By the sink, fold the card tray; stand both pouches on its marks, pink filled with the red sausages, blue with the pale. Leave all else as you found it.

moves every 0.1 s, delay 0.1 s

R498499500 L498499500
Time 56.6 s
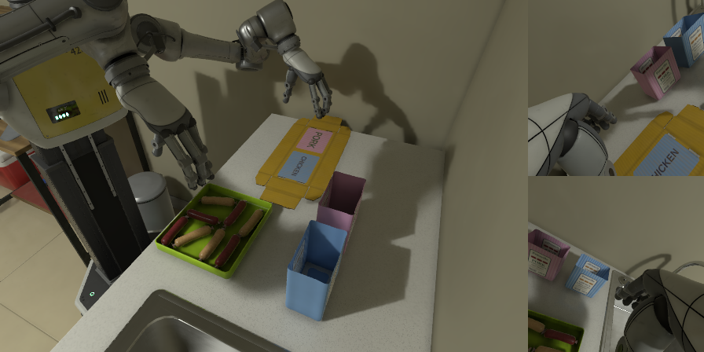C540 R465584360500600500577500436104t509490633i525612635m507613635r489613631e386542313 L527604450500600500423500564104t509510633i525388635m506387635r489387631e487600539

Lt500502500i500498499m500499500
Lt499509497i500488495m500493497r500497499
Lt498519490i500479487m500484490r500492495
Lt498524486i500476481m500477484r500482488
Lt498519487i500482483m500479483r500475482
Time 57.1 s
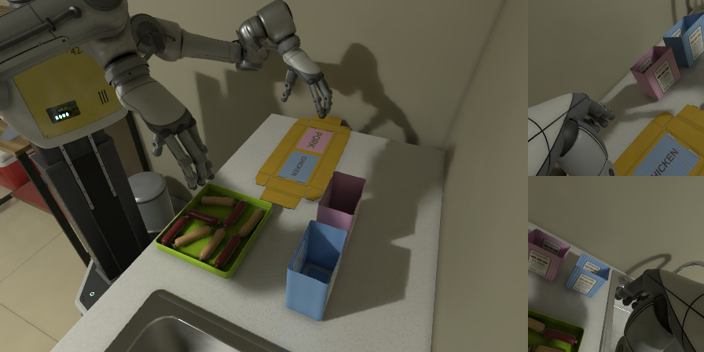C540 R465584360500600500577500436104t509490633i525612635m507613635r489613631e386542313 L527605450500600500423500564104t508520629i525376630m507380631r489383630e487600539

Lt499511491i500490489m500489489r500483486
Lm500493493
Lr500495494
Lm500498498r500496496
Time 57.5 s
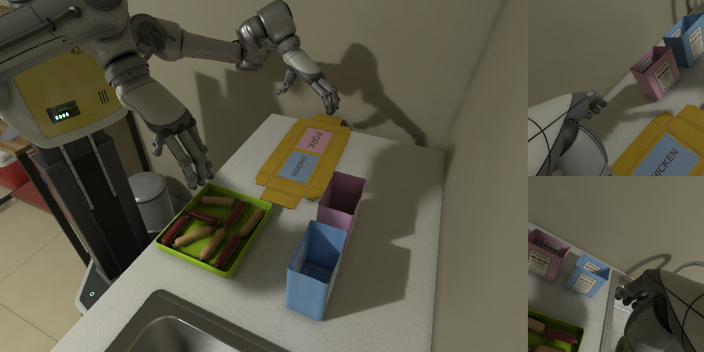C540 R465584360500600500577500436104t509490633i525612635m507613635r489613631e386542314 L527604450500600500423500564104t506539616i525358612m507359614r488361612e487600539

Rt500498500i500503499m500501500
Rt499491496i500512494m500507496r500503498 Lt500501499
Rt498481491i500524486m500513492r500512493
Rt498476485i500523482m500520485r500522486
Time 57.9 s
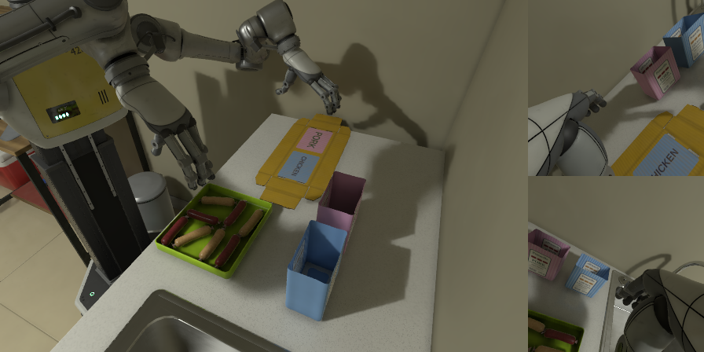C540 R465584360500600500577500436104t509488632i525614634m507613635r489613631e386542314 L527605449500600500423500564104t506539616i525358612m507357612r488357608e487600539

Rt498481487i500520482m500519484r500521484
Rt499490491i500509487r500517484
Rt500496496m500509492
Rr500505495
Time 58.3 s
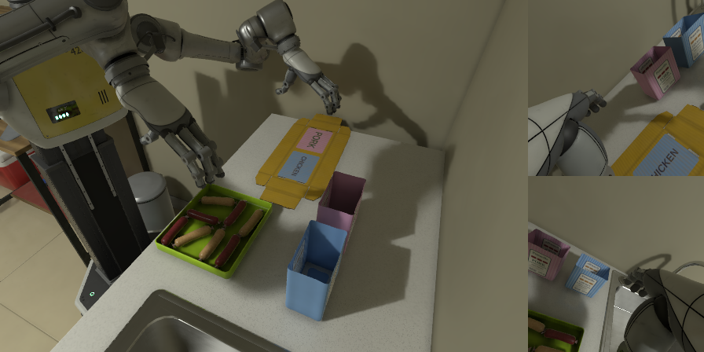C540 R465584360500600500577500436104t506462616i525641614m507637617r489638613e386542314 L527605450500600500423500564104t506539615i525358612m507357612r488357608e487600539

hold
B501495500
B504484500
B508469500
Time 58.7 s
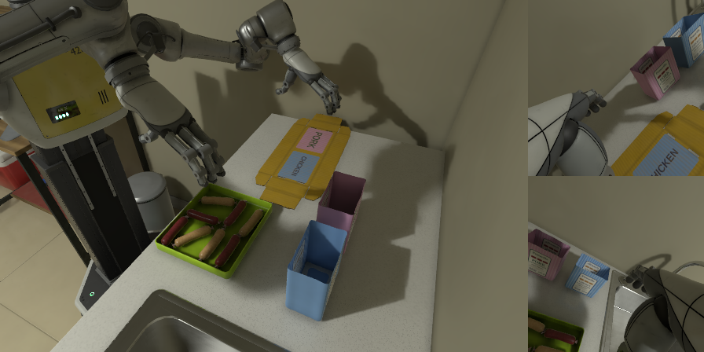C540 R465584360500600500577500436104t506461615i525642612m507642613r488643608e385542313 L527605449500600500423500564104t506539615i525358612m507357612r488357608e486600538

B511455501
B513447501
B514446500
B512452500
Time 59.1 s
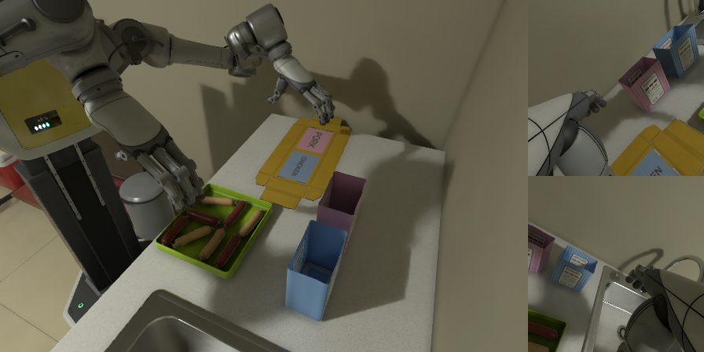C540 R457584344500600500577500436104t506461615i525642612m507642613r488643608e377543297 L519604433500600500423500564104t506539615i525358612m507357612r488357608e479600522

B509462500
B506477500
B502492502
B500500509
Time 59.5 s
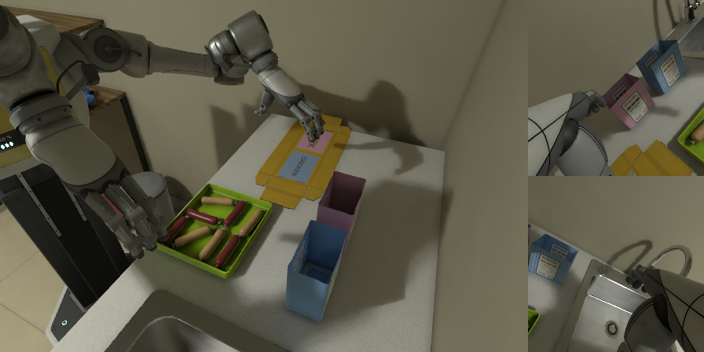C540 R449584328500600501577500436104t506461615i525642612m507642613r488643608e371542282 L511604417500600501423500564104t506539615i525358612m507357612r488357608e471600508

B499502519
B500502531
B500502543
B500501554
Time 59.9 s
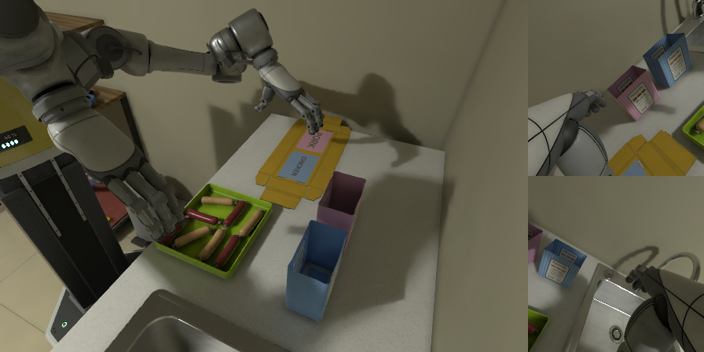C540 R455583336500600500580500441104t506461615i525642612m507642613r488643608e378542284 L512605428500600500420500559104t506539615i525358612m507357612r488357608e467600515

B499501562
B499502569
B499503575
B499503579
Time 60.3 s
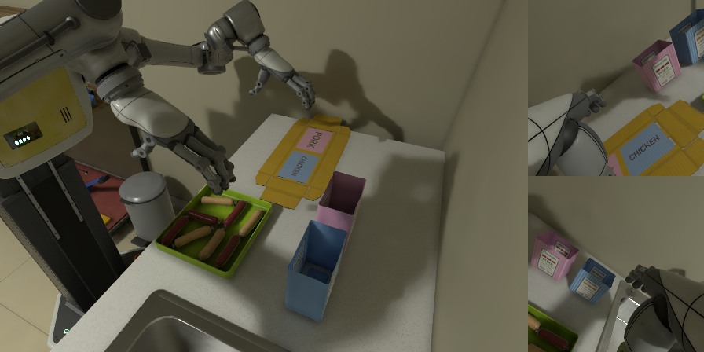C540 R467584353500600500588500453104t506461615i525642612m507642613r488643608e402542293 L510605452500600500412500547104t506539615i525358612m507357612r488357608e449600535

B499503580
B499503580
B499503578
B499502575
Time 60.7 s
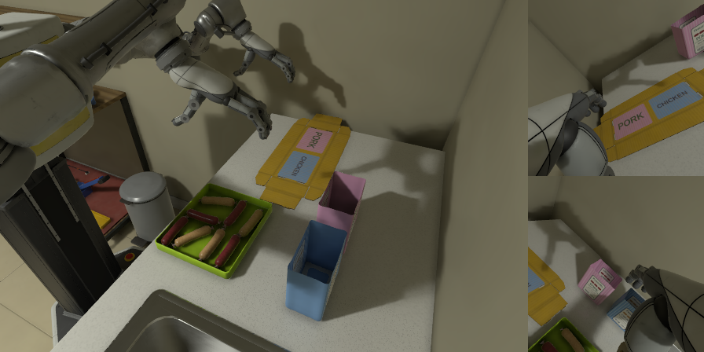C540 R480584385500600500597500475104t506461615i525642612m507642613r488643608e431542311 L499605492500600500403500525104t506539615i525358612m507357612r488357608e421600558

B499502570
B500502562
B500502553
B500501543
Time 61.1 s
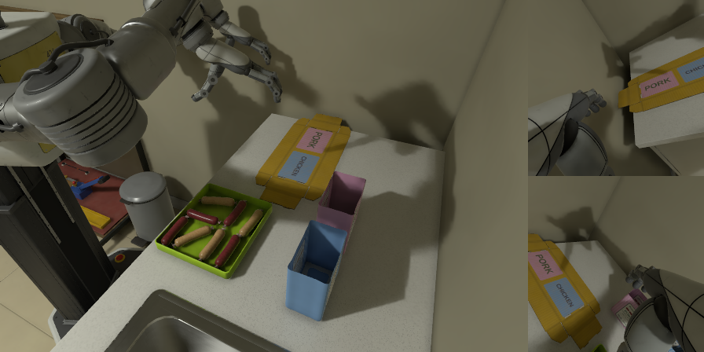C540 R486583419500600500600500498104t506461615i525642612m507642613r488643608e453542332 L479604527500600500400500502104t506539615i525358612m507357612r488357608e392600572

B499501532
B499501520
B500501509
hold
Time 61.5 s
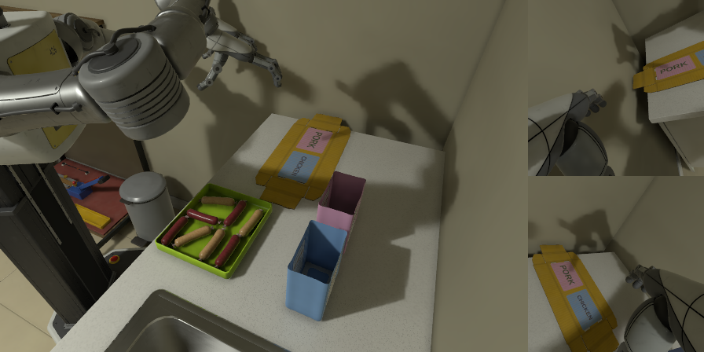C540 R486584433500600500600500508104t506461615i525642612m507642613r488643608e461542344 L468605540500600500400500492104t506539615i525358612m507357612r488357608e377600576

hold
hold
hold
hold
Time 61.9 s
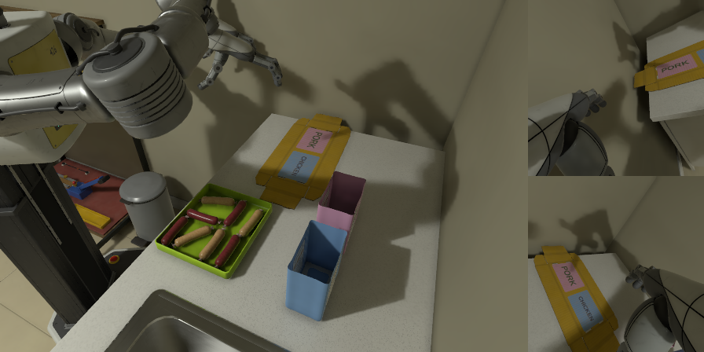C540 R486584434500600500600500508104t506461615i525642612m507642613r488643608e462542345 L468605541500600500400500492104t506539615i525358612m507357612r488357608e377600577

hold
hold
hold
hold
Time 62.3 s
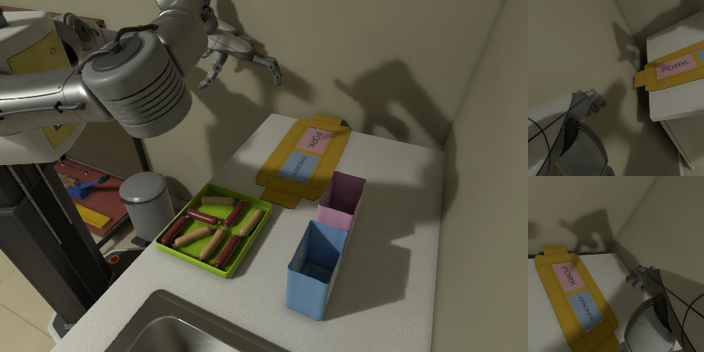C540 R486584434500600500600500508104t506461615i525642612m507642613r488643608e462542345 L468605541500600500400500492104t506539615i525358612m507357612r488357608e377600577

hold
Re501499500 Le499499499
R498500499e501497500 Le498497498
Re502496500 L499500499e497496497
Re502496500 Le496496497
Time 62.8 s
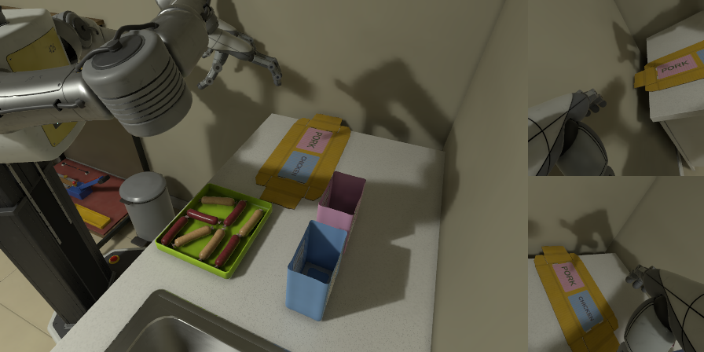C540 R486583434500600500600500508104t506461615i525642612m507642613r488643608e462541345 L468604541500600500400500492104t506539615i525358612m507357612r488357608e376599576

Re502495500 Le496495497
Re502495500 Le496494497
Re502493500 Le495493496
Re502492500 Le494492495
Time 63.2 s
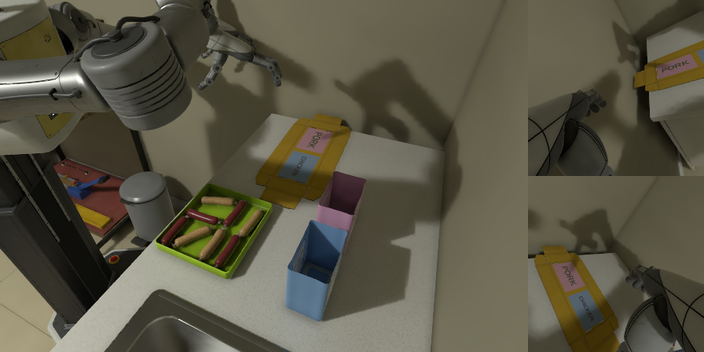C540 R486584434500600500600500508104t506461615i525642612m507642613r488643608e462539345 L468605541500600500400500492104t506539615i525358612m507357612r488357608e374597575

R499500498e502492500 Le494491495
Re502492500 Le494491495
R499500499e502492500 Le494491495
Re502492501 Le494491494
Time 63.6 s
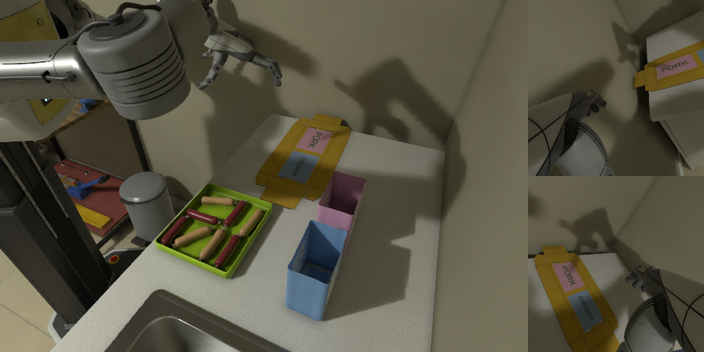C540 R486584434500600500600500508104t506461615i525642612m507642613r488643608e463535344 L468605541500600500400500492104t506539615i525358612m507357612r488357608e371593573

Re501492501 Le494490494
Re501492500 Le494490494
Re501492500 Le495490494
Re501493500 Le495491494
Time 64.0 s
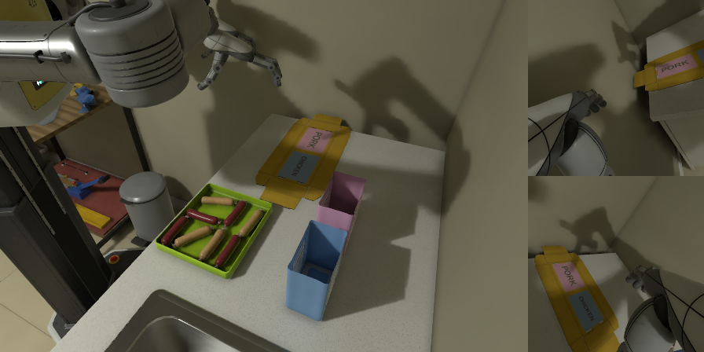C540 R486584434500600500600500508104t506461615i525642612m507642613r488643608e464531344 L468605541500600500400500492104t506539615i525358612m507357612r488357608e367588571

Re501493501 Le496491495
R499498499e500494501 L499498499e497492495
Re500495501 Le498493496
Re500496501 Le499494496
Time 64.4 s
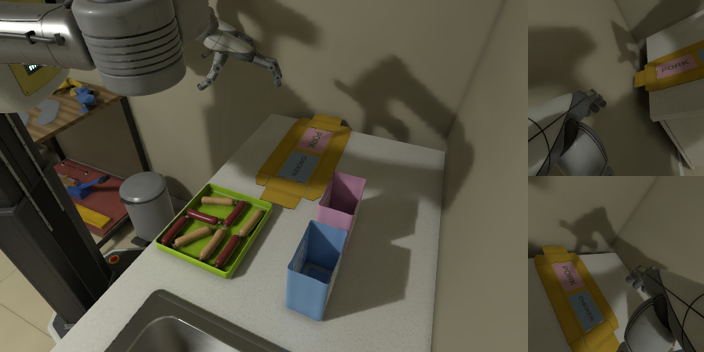C540 R486584434500600500600500508104t506461615i525642612m507642613r488643608e464528344 L468605541500600500400500492104t506539615i525358612m507357612r488357608e365584569

hold
Re500497500 Le500497498
hold
hold
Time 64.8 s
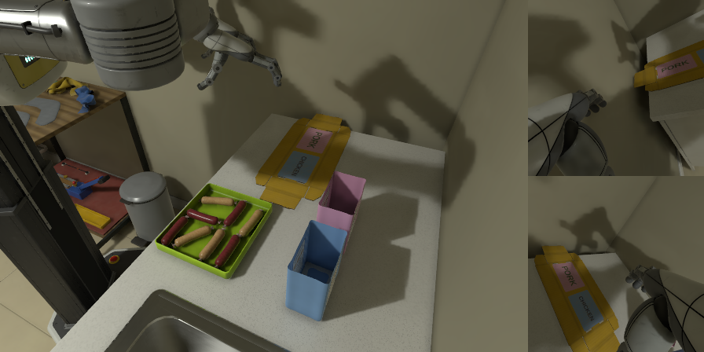C540 R486584434500600500600500508104t506461615i525642612m507642613r488643608e464526344 L468605541500600500400500492104t506539615i525358612m507357612r488357608e364583568

hold
hold
L501503488499504495500i500501501m500501501r500501501
L503508477498508491500t500498501i500504504m500504504r500504504
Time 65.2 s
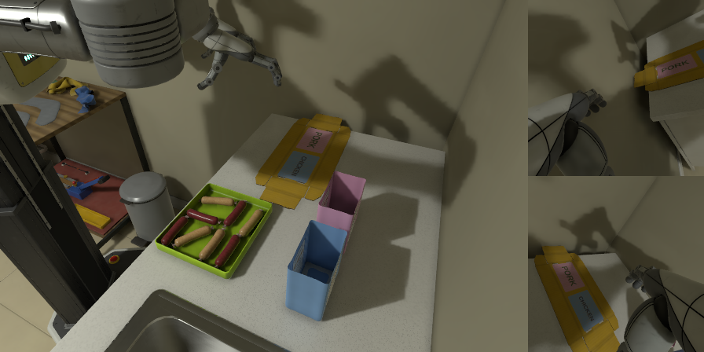C540 R486584434500600500600500508104t506461615i525642612m507642613r488643608e464526344 L468605541500600500400500492104t506539615i525358612m507357612r488357608e364582568

L504512469498510488500t501494503i500507507m500508507r500508507
L505513465498511485500t501492508i500510509m500510509r500510509
L506516463497512484500t501490509i500511509m500510509r500510509
L506516463497513485500t501488508i500511509m500510509r500510509
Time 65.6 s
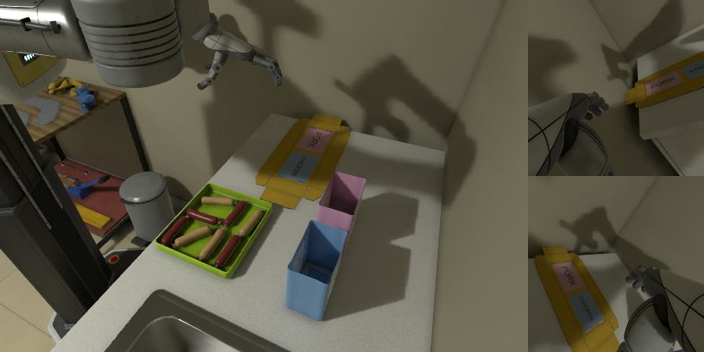C540 R486584434500600500600500508104t506461615i525642612m507642613r488643608e464526344 L471609530516599496401516505104t506533619i525365619m507365620r489365615e359591562

L507516464497513485500t501488505i500511508m500511508r500511508
L507516464497512485500i500511507m500511507r500511507
L507517464496512484500i500511506m500511506r500511506
L506519465497512485500t500498500i500510506m500511505r500511505
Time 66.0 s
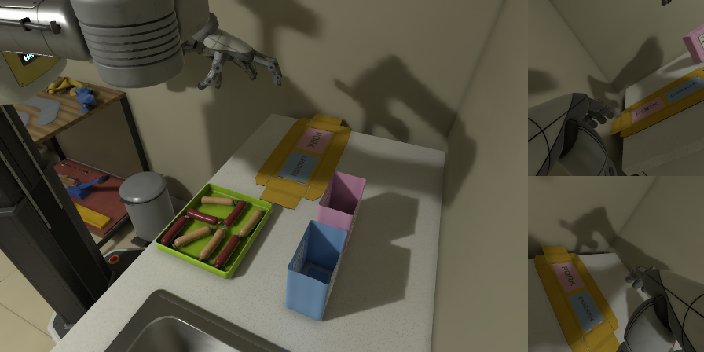C540 R486584434500600500600500508104t506461615i525642612m507642613r488643608e464526345 L475616516533594489408535520104t507521628i525377629m507377630r489377625e354600553

L506529469497511486500t500497502i500511504m500511503r500511503
L505539473497510488500t501493504i500510502m500511501r500510501
L503542483498506493500t501490504i500509500m500511500r500510500
L501537493499502497500t502489503i500508500m500510500r500510500
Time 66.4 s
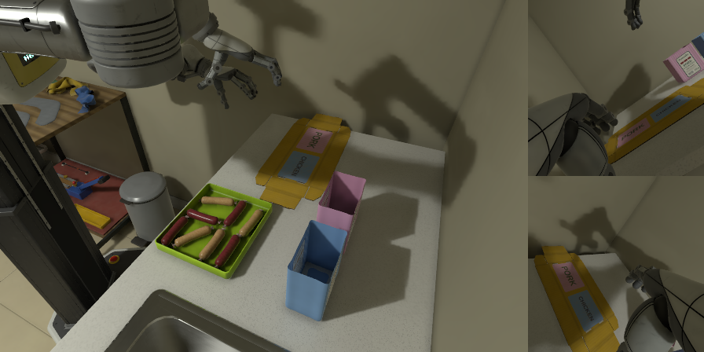C540 R486584434500600500600500508104t506461615i525642612m507642613r488643608e464526345 L479628500550583477424555534104t508515631i525394636m506393635r489393631e351606546

L499522498t502490501i500509500m500510500r500510500
L498508499t501492500i500505500m500505500r500506500
Lt501492500i500504500m500505500r500505500
Lt501492500i500504500r500504500
